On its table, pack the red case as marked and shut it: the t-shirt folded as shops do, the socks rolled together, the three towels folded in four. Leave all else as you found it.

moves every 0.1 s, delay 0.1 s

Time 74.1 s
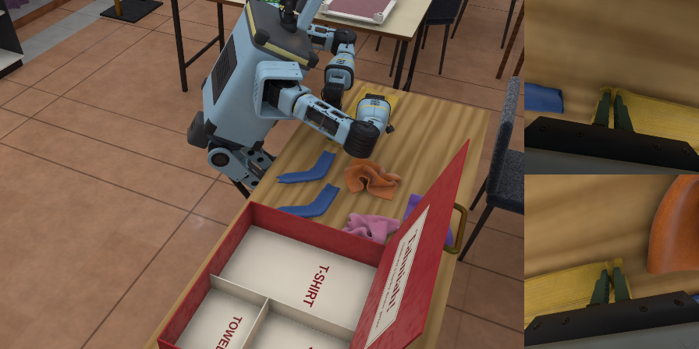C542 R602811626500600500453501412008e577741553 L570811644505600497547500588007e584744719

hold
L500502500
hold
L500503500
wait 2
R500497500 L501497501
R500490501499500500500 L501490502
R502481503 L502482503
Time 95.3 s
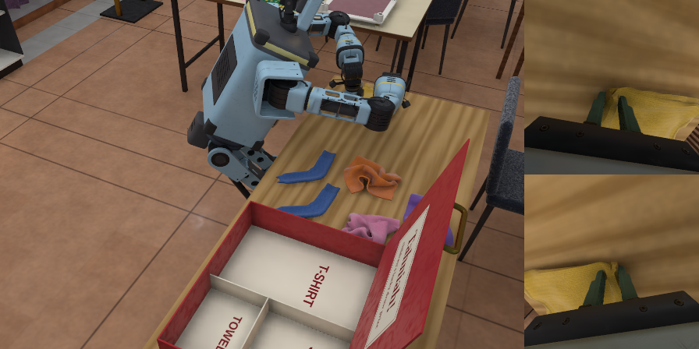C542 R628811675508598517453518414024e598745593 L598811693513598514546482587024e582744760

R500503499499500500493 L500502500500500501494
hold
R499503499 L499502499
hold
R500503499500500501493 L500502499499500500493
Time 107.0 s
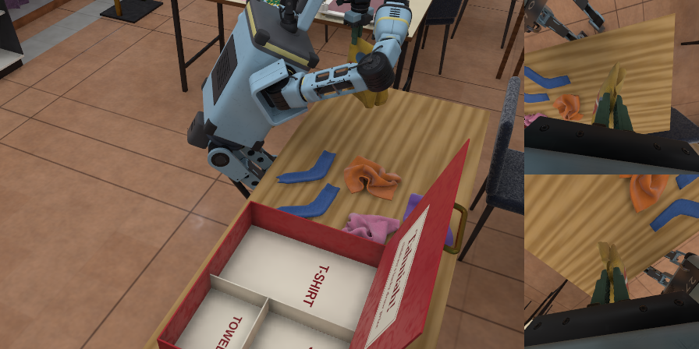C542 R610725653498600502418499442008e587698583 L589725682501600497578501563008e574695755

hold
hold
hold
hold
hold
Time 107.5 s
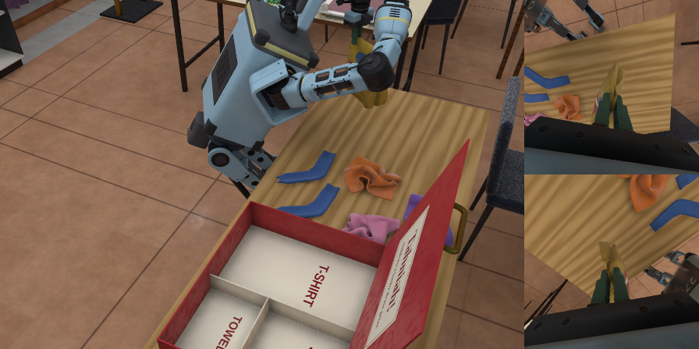C542 R610725653498600502418499442008e587698583 L589725682501600497578501563008e574695755

hold
R500495500 L500495500
R500490500 L500490500
R500488500 L500488500
R500488500e496491502 L500489500
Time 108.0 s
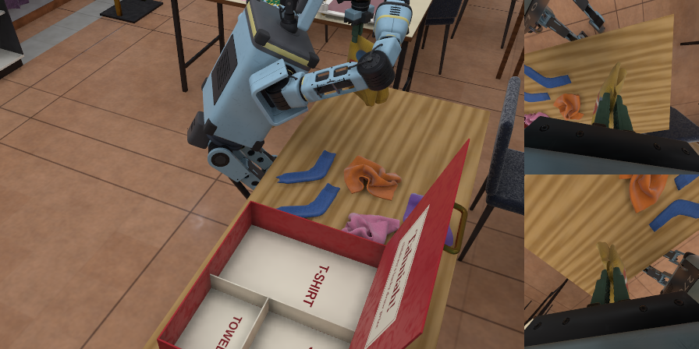C542 R610723653498600502418499442008e587697584 L589722682501600497578501563008e574694755

R500489500 L500489500
R500490500 L500489500
R500494500 L500493500
hold
hold
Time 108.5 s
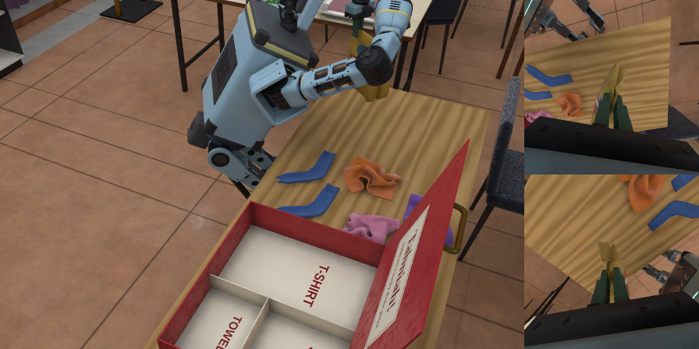C542 R609718653498600502418499442008e586694585 L589717682501600497578501563008e573691753

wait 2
B500499499
B500497496
B500494491
B500491487
B500487483
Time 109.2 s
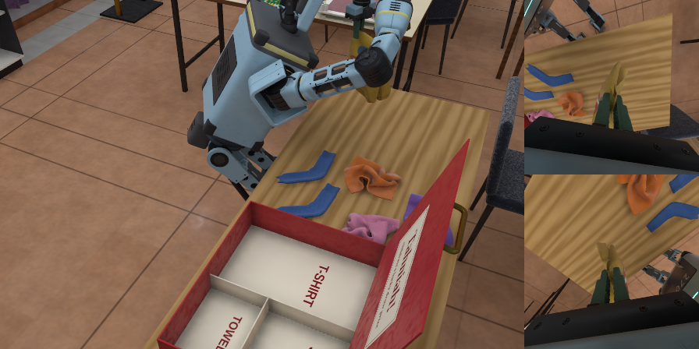C542 R609718650498600502417499444008e585694583 L590718679501600497579501561008e574691751

B499484480
B499482476
B499480473
B499477469
B499475466
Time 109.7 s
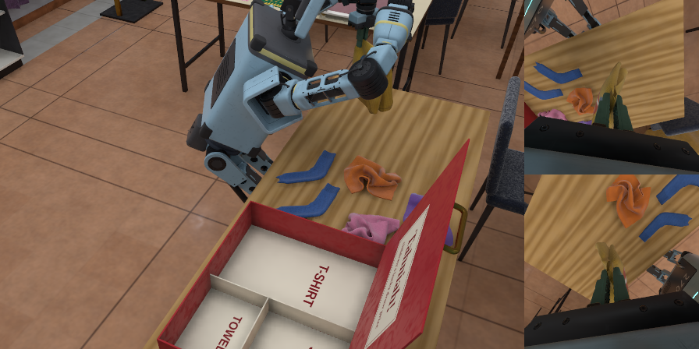C542 R607718629498600502413499451008e578694566 L590718660501600497584501554008e581691735

B499473463
B498471460
B498468458
B498467456
B498466454
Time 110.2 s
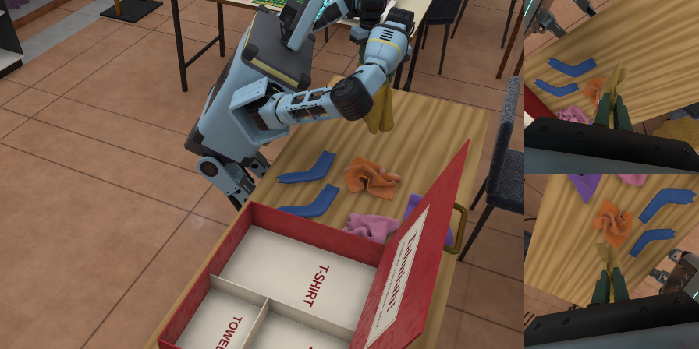C542 R600718596498600502406499465008e562694539 L588718630501600497591501541008e590691706

B498464452
B498463450
B498462449
B498462448
B498462448
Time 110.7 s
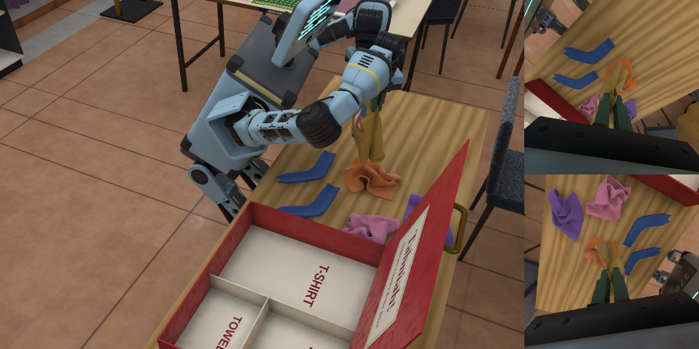C542 R584718557499600503401499484008e536694509 L578718592500600497597501522008e594691667

B497461448
B497461448
B498462449
B498462449
B498463450
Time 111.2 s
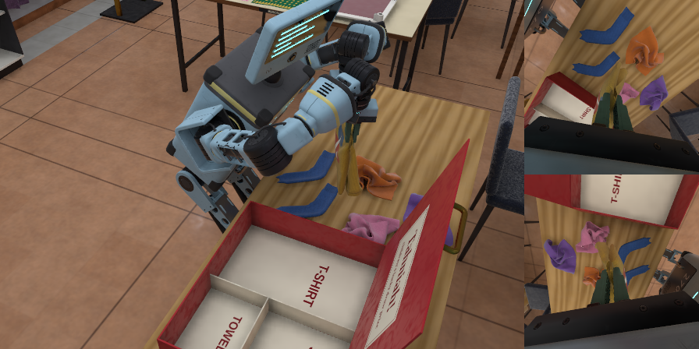C542 R559718519500600503400499504008e502694482 L560718555499600497600501502008e591691625

B498464452
B498465454
B498467455
B498469457
B498470460
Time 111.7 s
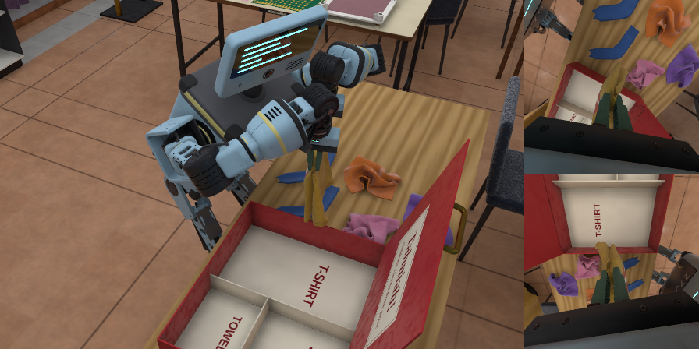C542 R530718490500600503402499522008e467694464 L538718525499600497599501484008e581691588

L500500501 B499472463
B499475465
B499477468
B499479472
B499482476
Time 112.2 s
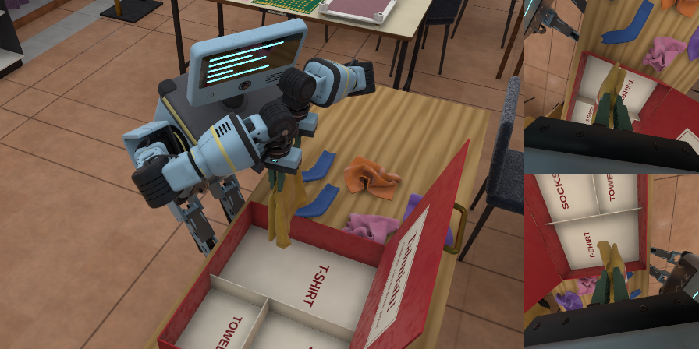C542 R506718473500600503406499535008e439694455 L518718506499600498596501471008e569691562

B499485479
B500487483
B500490487
B500493491
B500496495
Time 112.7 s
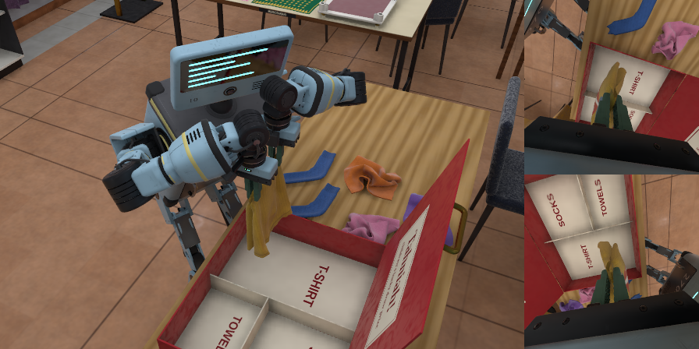C542 R493718465501600503409499541008e423694451 L507718497498600498594501465008e561691548

hold
hold
hold
hold
hold
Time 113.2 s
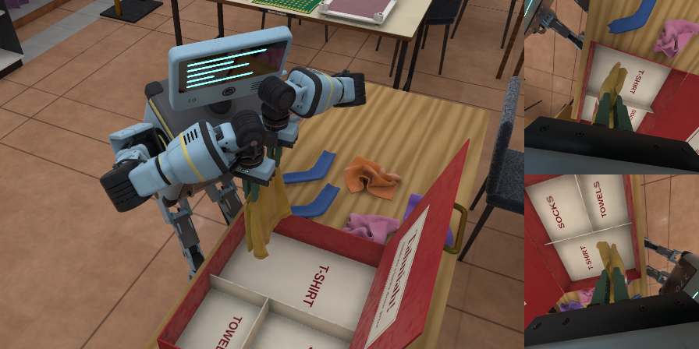C542 R492718465501600503409499542008e421694451 L507718497498600497593501464008e560691547

hold
hold
hold
hold
hold
